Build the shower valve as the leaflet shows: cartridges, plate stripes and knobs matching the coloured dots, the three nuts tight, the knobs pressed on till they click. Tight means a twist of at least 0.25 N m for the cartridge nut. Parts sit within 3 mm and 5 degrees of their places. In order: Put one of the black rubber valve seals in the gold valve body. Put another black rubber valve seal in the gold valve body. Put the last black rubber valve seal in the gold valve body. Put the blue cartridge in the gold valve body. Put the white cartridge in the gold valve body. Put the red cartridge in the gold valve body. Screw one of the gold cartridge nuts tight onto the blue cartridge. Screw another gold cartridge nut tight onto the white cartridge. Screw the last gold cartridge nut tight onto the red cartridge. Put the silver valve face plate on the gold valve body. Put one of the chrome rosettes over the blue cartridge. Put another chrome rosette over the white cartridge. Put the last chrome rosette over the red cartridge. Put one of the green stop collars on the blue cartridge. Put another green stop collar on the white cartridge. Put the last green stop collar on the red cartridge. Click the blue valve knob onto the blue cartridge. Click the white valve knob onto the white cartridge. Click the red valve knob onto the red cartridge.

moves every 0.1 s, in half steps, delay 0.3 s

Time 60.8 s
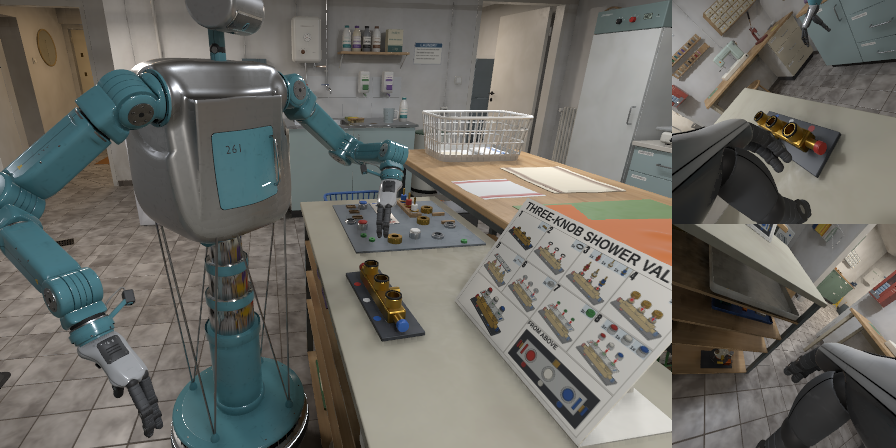C521 R417636381500600500580500440096t515488623i521606624m504606625e343562434 L537606517500600500510500599044t516481625i524421626m507423626e509565603

L529500598502462500500t500499500i500502500m500501500e439476552
L529500600500462500500e434490539
L529500600502462500500
L527502601502462500500m500499500
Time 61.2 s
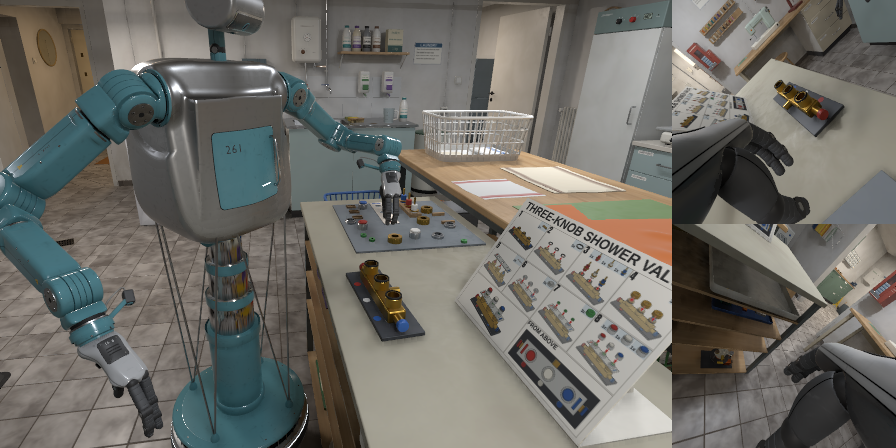C521 R417636381500600500580500440096t515488623i521606624m504606625e343562434 L543605538500600500482500598037t516479625i524426625m507428625e498556619

L527502601502462500500t500501500
L527502601502462502500
L529502600502462502500
L529502600500462500500
